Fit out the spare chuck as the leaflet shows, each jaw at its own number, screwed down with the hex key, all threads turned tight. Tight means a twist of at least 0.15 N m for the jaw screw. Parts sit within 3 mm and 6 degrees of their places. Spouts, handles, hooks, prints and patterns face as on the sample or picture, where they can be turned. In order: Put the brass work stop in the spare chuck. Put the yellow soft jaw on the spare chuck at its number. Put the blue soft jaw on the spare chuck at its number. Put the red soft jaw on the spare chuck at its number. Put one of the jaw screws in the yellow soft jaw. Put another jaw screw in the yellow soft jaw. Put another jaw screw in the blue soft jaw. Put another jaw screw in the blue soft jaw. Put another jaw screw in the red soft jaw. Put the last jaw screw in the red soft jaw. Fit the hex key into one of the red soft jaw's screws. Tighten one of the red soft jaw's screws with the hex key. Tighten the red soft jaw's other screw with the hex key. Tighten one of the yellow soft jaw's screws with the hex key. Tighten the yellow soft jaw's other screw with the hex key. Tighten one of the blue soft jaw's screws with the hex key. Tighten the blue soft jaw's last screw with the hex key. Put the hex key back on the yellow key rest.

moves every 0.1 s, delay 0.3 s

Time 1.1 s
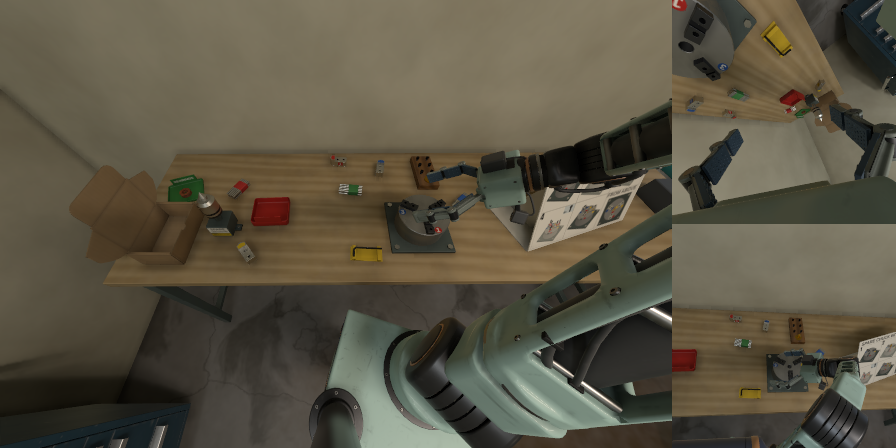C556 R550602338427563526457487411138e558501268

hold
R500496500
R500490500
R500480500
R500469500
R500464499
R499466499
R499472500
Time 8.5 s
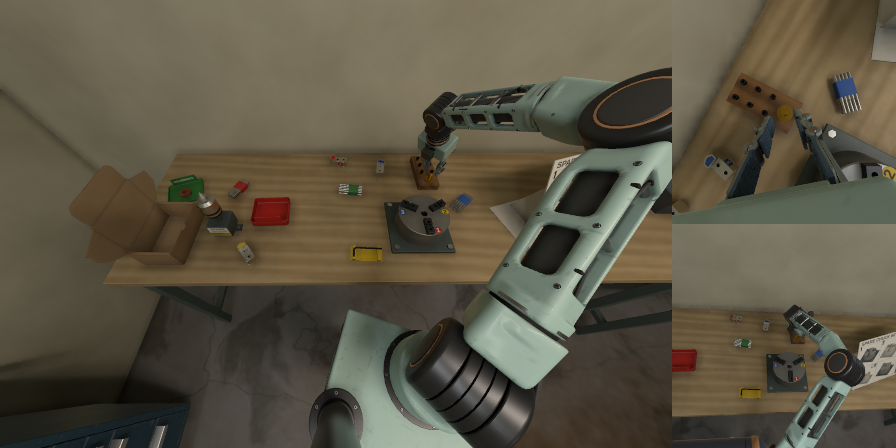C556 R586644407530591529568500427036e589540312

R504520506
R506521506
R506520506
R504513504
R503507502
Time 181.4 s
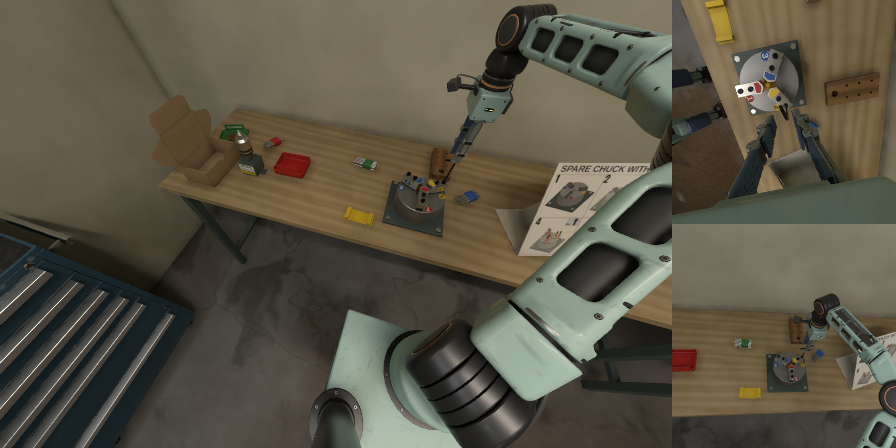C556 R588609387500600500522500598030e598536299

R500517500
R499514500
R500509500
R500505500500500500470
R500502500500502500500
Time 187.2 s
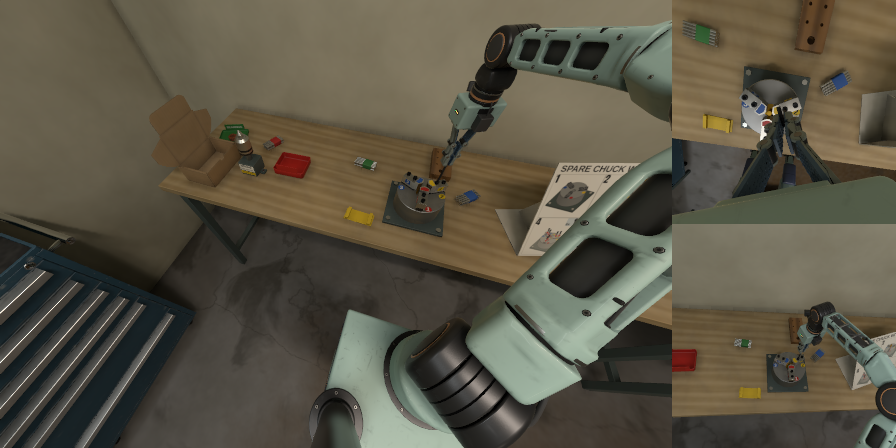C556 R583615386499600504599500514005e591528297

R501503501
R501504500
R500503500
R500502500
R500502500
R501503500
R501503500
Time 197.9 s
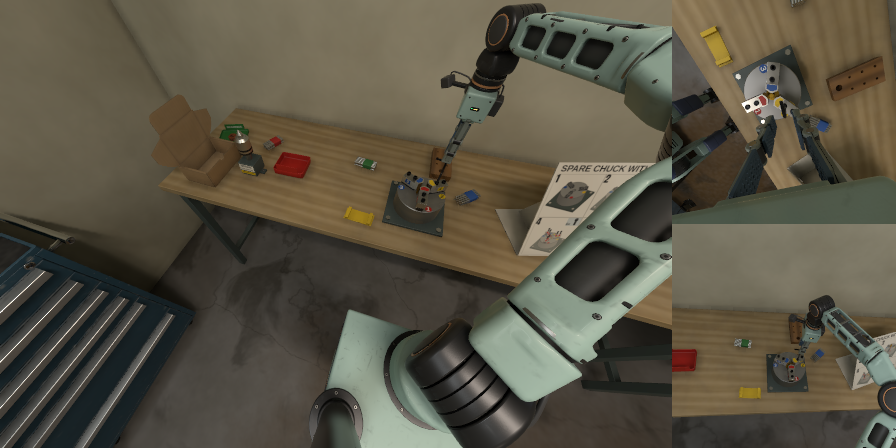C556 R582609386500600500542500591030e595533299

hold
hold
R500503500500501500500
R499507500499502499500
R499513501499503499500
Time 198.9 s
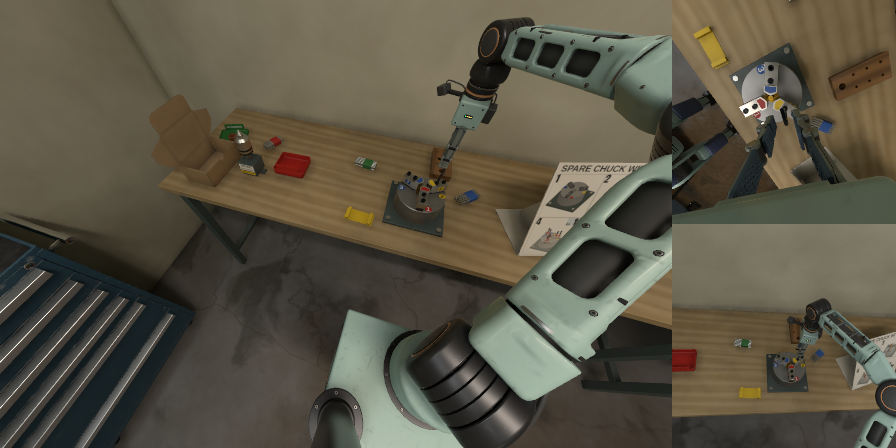C556 R581615386500600499546500589030e595534300

R501502500500502500500
R500501501500505500500
R500500501500510500500
R501500501500515500500e499499501
R501500501500518500500
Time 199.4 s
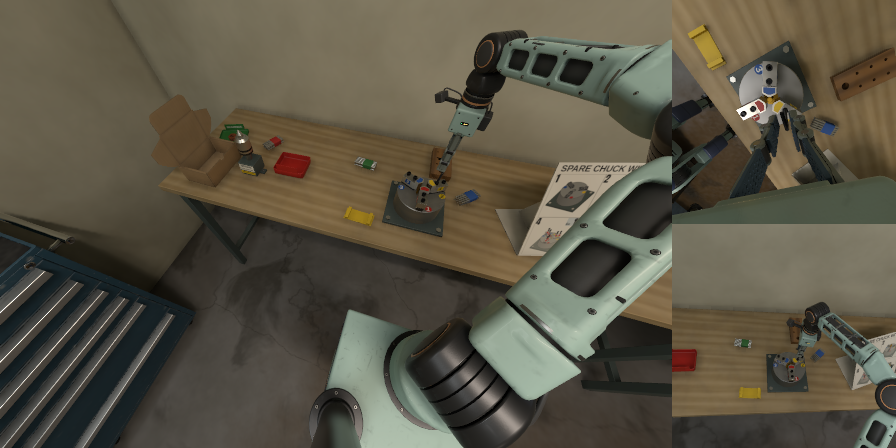C556 R581618386500600499548500588014e596535300

R501500501500518500500
R501500501500519500500
R501501501500518500500
R501501501500518500500
R501501501500518500500
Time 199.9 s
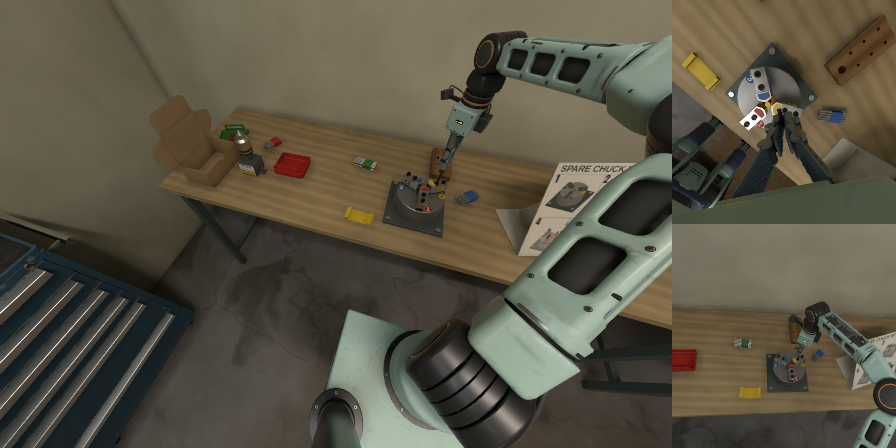C556 R582619387500600499571501570005e595534301

R502501500500518500500e498499500
R502501500501518500500
R502501500500519500500
R502501501500519500500
R502501500500518499500
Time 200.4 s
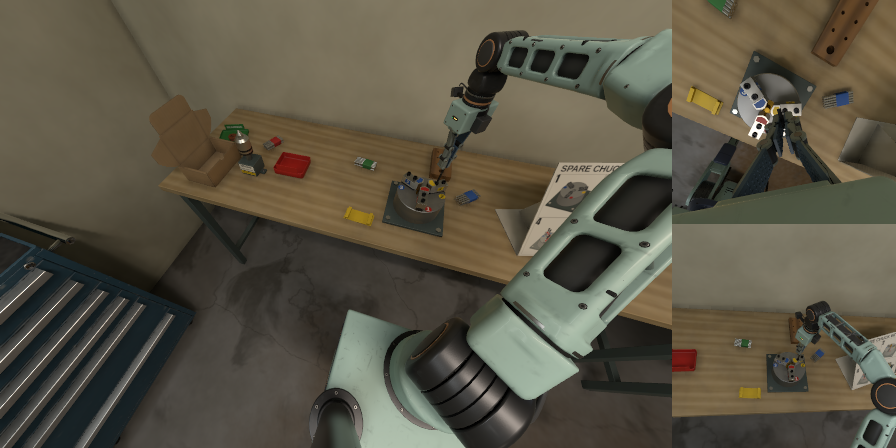C556 R583619387499600499591501542005e593533302

R502501500500518499500
R502500500500519500500
R502500500500518500500e499499500
R502500500500516500500
R501500500500514500500
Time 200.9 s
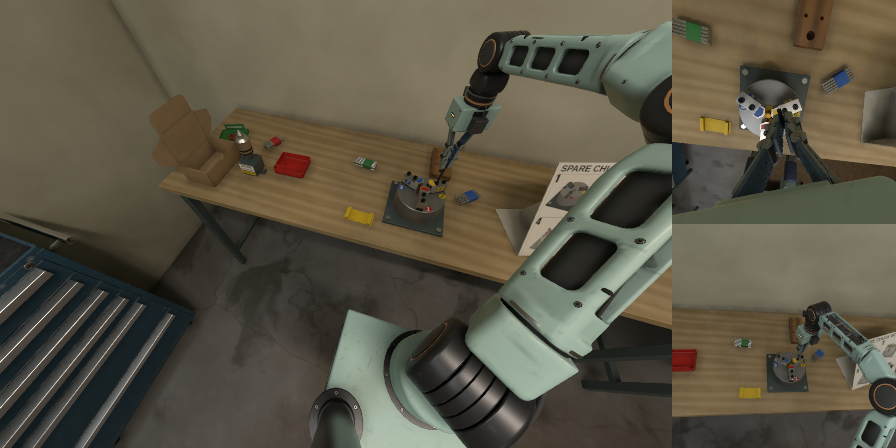C556 R583619387500600500600501508005e590531302

R501500501500508500500
R500500501500503500500
hold
hold
R500500501500495500500
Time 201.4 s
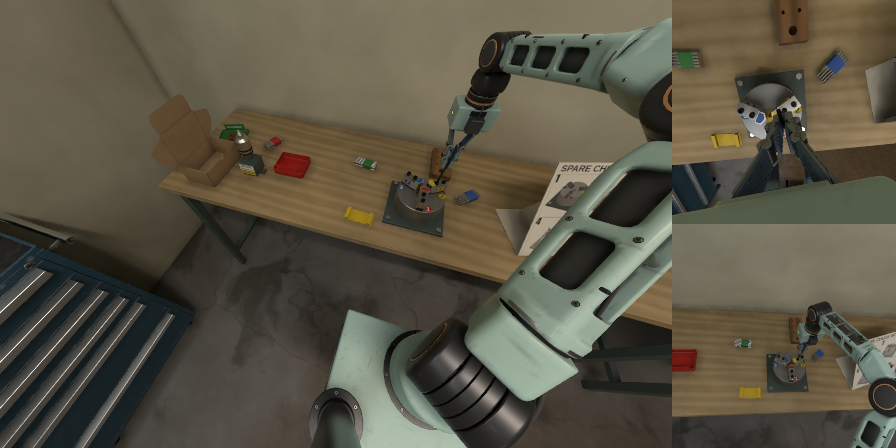C556 R584619387500600500599500486005e589530301

R500500501500490500500
R500498501
R500494500500497500500
R500490500
R500488500
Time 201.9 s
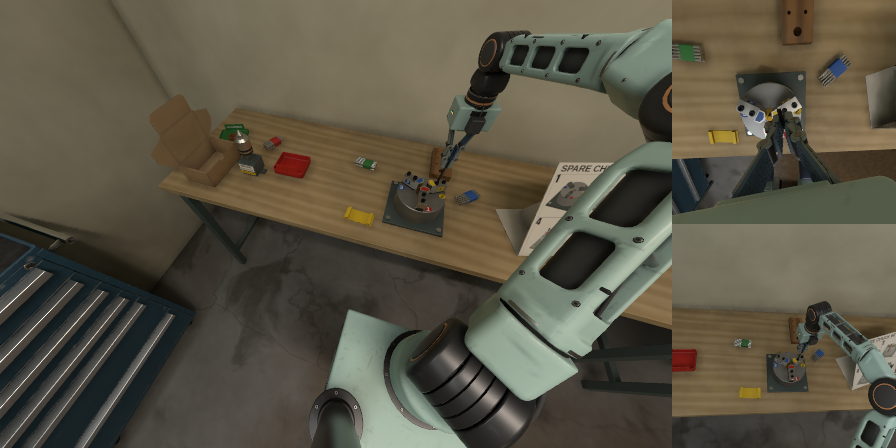C556 R584619387500600500600500493005e590530301

R498489501
R495490501500501500500
R486487504500502500500
R478483507500503500500
R470485509500505500500
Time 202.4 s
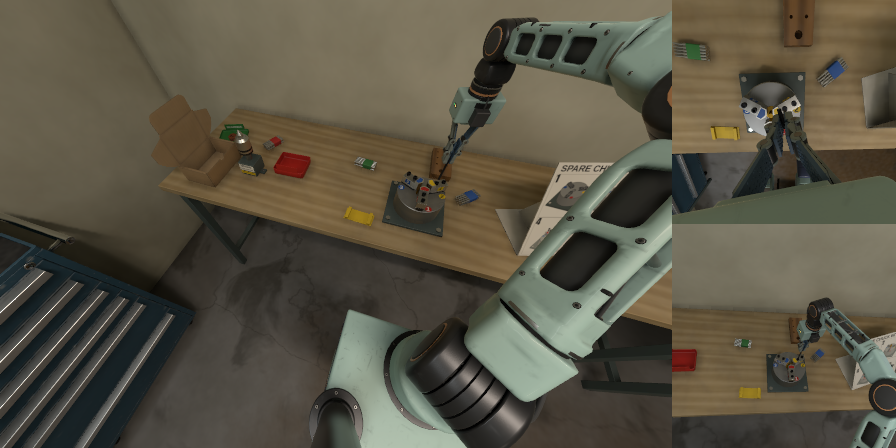C556 R583614387500600500600500495005e588529301

R467490510500507500500e487499510
R473496509500508500500
R483502505500508500500
R491504502501506500500
R497503501501504500500
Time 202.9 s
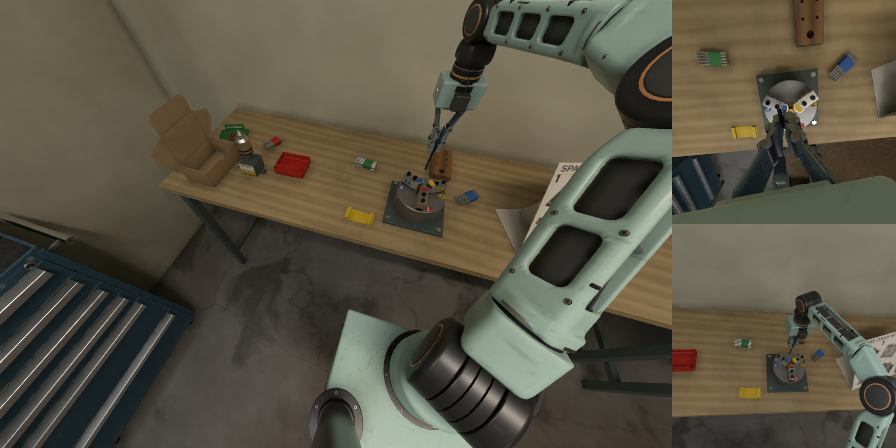C556 R570607391500600500599500486005e582527304

hold
R501501500
hold
hold
hold
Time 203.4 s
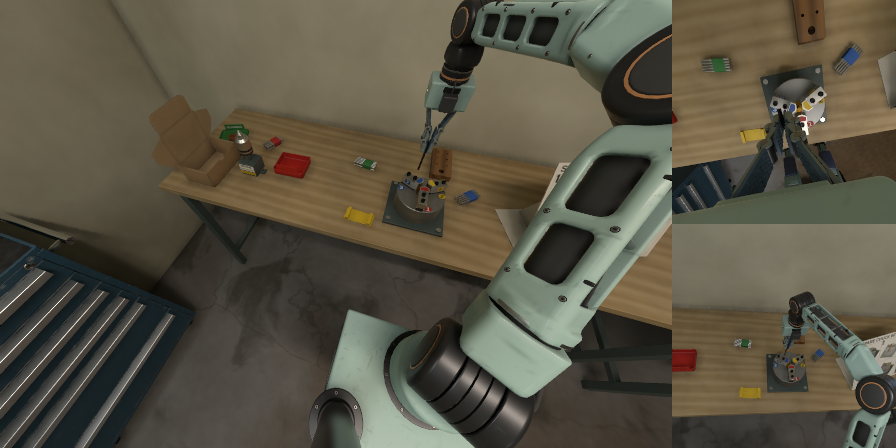C556 R566608392500600500598500478005e580527306

R500504500500501500500
R500508499501501500500
R500512498502501499500
R500514498
R500511499
R500507500
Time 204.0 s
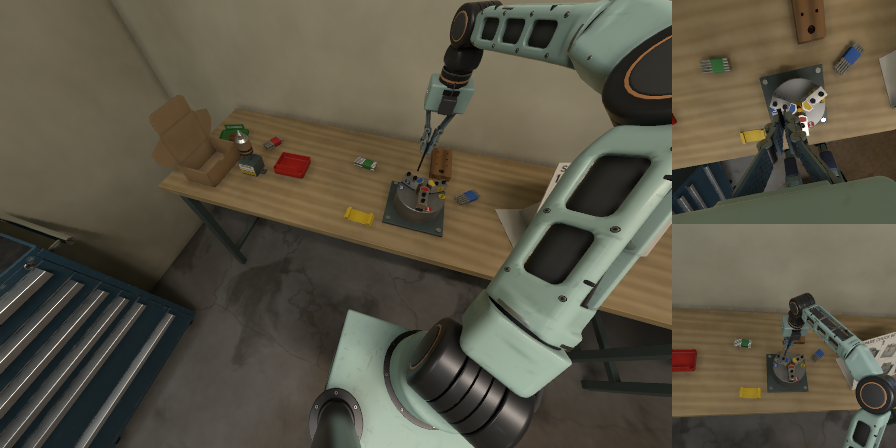C556 R566610392500600501597500477005e580527305

hold
R500501500
hold
hold
hold
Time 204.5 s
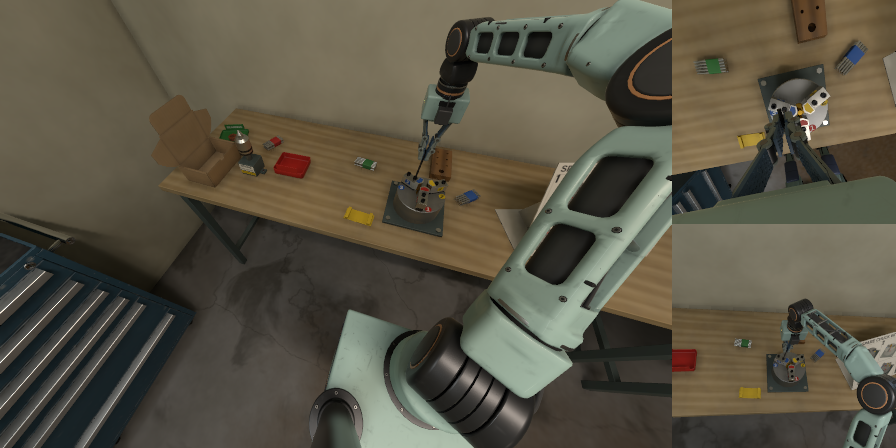C556 R566615392501600502597500477005e581527305

R499502500
R499503500
R499503500
R500502500
R500502500
R500503499
R500503499
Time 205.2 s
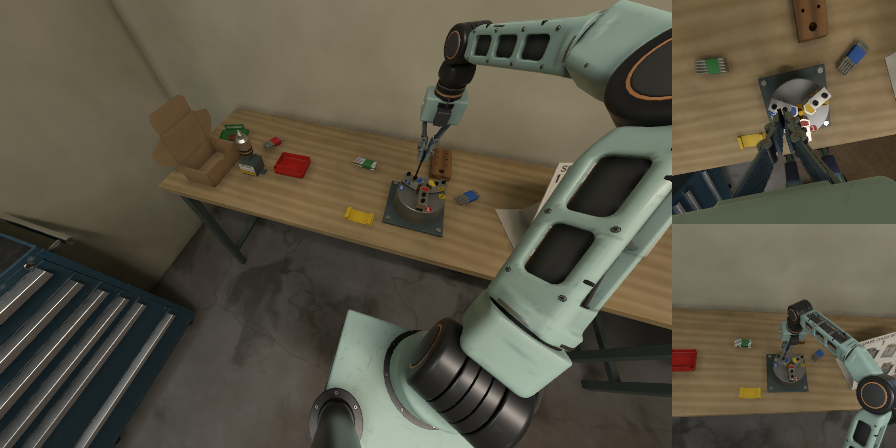C556 R566616392501600502597500477005e581527305

R500503500
R500502500
hold
hold
R500500500500501500516
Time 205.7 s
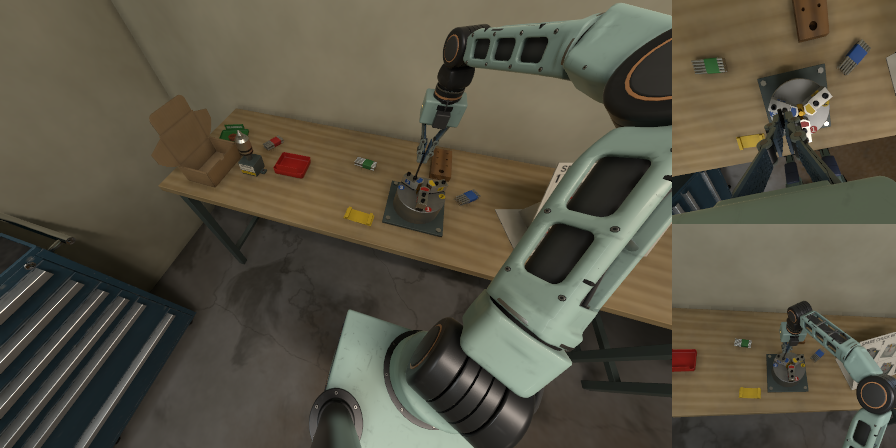C556 R566618392501600502597500477005e581527305

hold
R500500500500500500500
hold
R500500499
R499499494499500501500
R497498487498500501500
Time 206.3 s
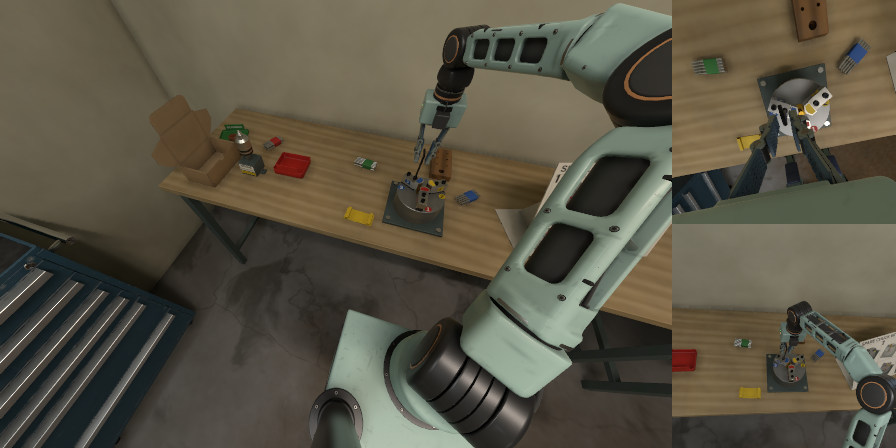C556 R566618391501600502597499476022e581527306

R495497480498500501500
R494496477e501488483
R495497480e501490485
R495498486500500500478e500493490
R490499498500498500500
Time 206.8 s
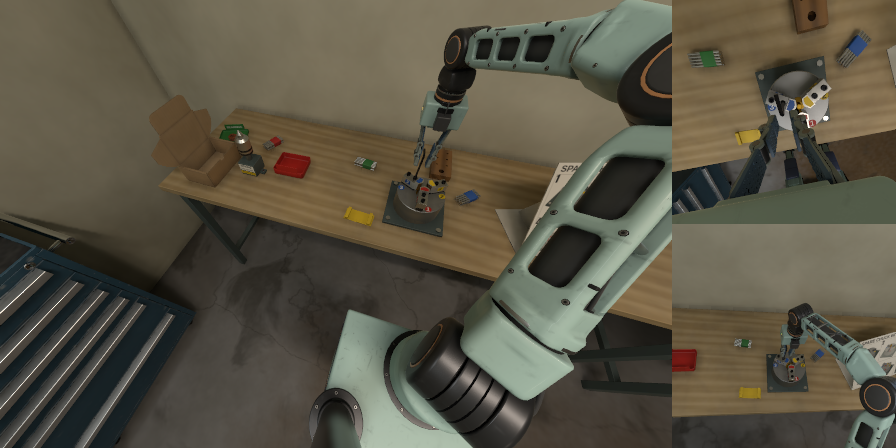C556 R565617386500600500597500476022e581525302

R485500510499496500500
R485501522499495500500
R490501530500495500500
R503500531500495500500
R516500528500495500500
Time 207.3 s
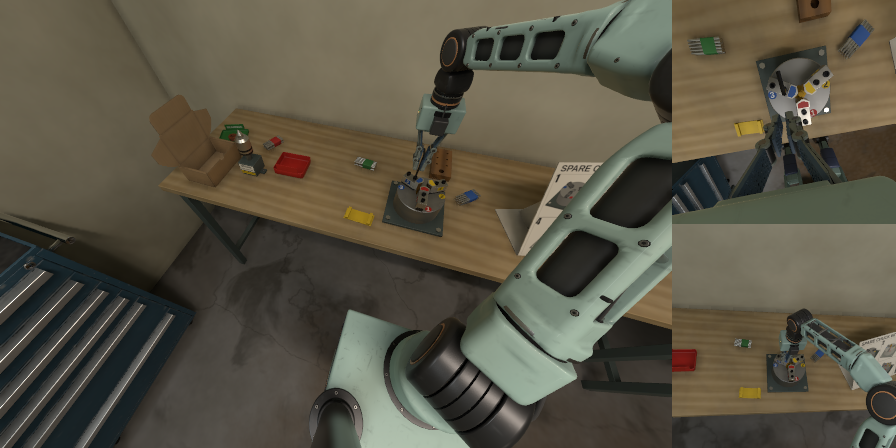C556 R560616382500600500598500479002e580522300

R527501518500495500500
R531501505501495500500
R528500490501495500500
R521499478500496500500e515490479
R507499472500496500500e511485475
